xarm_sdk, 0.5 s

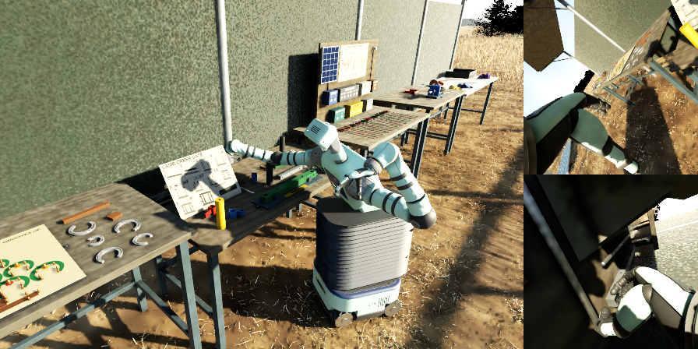R 740 -544 49, 23 -35 -91, 84 54 0, 14, tips 14 21 91, 14 58 91, 5 37 62. L 380 465 340, 31 15 -94, -95 -4 -32, 81, tips 13 10 103, 18 -89 104, 3 -90 105. Base. Camera 919 1377 883, -22 -89 -41, -97 25 -2
right.set_servo_cartesian([739.8, -544.3, 48.7, 179.8, 24.9, 122.8])
right.set_gripper_position(146)
right.move_thumb(13.9, 20.8, 90.7)
right.move_index(14.2, 57.9, 91.4)
right.move_middle(5.1, 36.5, 62.2)
left.set_servo_cartesian([380.1, 464.6, 340.5, -161.0, 7.7, -85.0])
left.set_gripper_position(850)
left.move_thumb(12.7, 10.3, 103.3)
left.move_index(17.8, -89.0, 104.3)
left.move_middle(3.4, -89.5, 105.2)
base.move(0.0, 0.0, 0.0)

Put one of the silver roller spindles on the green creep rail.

right.set_servo_cartesian([740.6, -548.0, 0.6, 179.5, 25.3, 122.2])
right.set_gripper_position(145)
right.move_thumb(13.9, 20.5, 90.8)
right.move_index(13.6, 58.1, 91.5)
right.move_middle(5.1, 36.6, 61.6)
left.set_servo_cartesian([380.3, 464.6, 340.4, -161.1, 7.8, -85.0])
